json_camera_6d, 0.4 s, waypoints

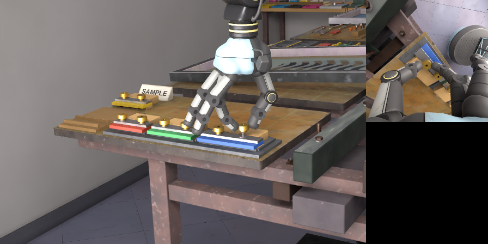R 126 -4 1282, 2 96 28, -96 10 -25, 21, tips 0 -24 176, 30 108 169, 0 20 178, -30 109 169. Base. Camera 431, -6 -96 -28
{"arm": {"position": [0.126, -0.004, 1.282], "rotation": [0.272, 0.266, -0.925, -0.962, 0.099, -0.254], "gripper": 0.021, "thumb": [0.000, -0.024, 0.176], "index": [0.030, 0.108, 0.169], "middle": [0.000, 0.020, 0.178], "ring": [-0.030, 0.109, 0.169]}, "base": [0.000, 0.000, 0.000]}

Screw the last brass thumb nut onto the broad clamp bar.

{"arm": {"position": [0.126, 0.004, 1.284], "rotation": [0.272, 0.265, -0.925, -0.962, 0.100, -0.254], "gripper": 0.005, "thumb": [0.000, -0.020, 0.175], "index": [0.030, 0.108, 0.169], "middle": [0.000, 0.015, 0.176], "ring": [-0.030, 0.108, 0.169]}, "base": [0.000, 0.000, 0.000]}
